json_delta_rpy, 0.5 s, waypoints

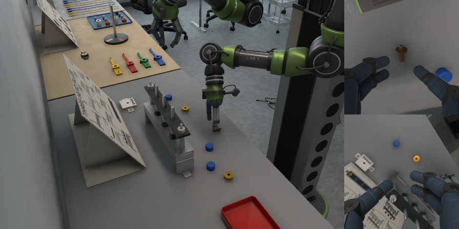R 418 -202 1081, 0 0 -100, -81 58 0, 26, tips 0 -22 146, 12 21 147, -12 20 146. L 347 24 851, 0 -1 -100, 36 93 -1, 36, tips 0 27 146, 12 -26 146, -12 -26 147. Base. Camera 812 802 1549, -30 -75 -59, -92 40 -5

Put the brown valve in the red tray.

{"right": {"position": {"x": 0.0, "y": -0.2, "z": 0.0}, "thumb": {"thumb_x": 0.0, "thumb_y": -0.1, "thumb_z": 0.0}, "index": {"index_x": 0.0, "index_y": 0.1, "index_z": 0.0}, "middle": {"middle_x": 0.0, "middle_y": 0.2, "middle_z": 0.0}}, "left": {"position": {"x": -9.2, "y": 3.1, "z": -2.1}, "rotation": {"roll": 0.3, "pitch": -0.1, "yaw": 3.4}, "thumb": {"thumb_x": 0.0, "thumb_y": 0.1, "thumb_z": 0.0}, "index": {"index_x": 0.0, "index_y": -0.3, "index_z": -0.1}, "middle": {"middle_x": 0.0, "middle_y": -0.1, "middle_z": -0.1}}, "base": {"forward": 0.2, "left": 0.0, "turn_left": 0.0}}
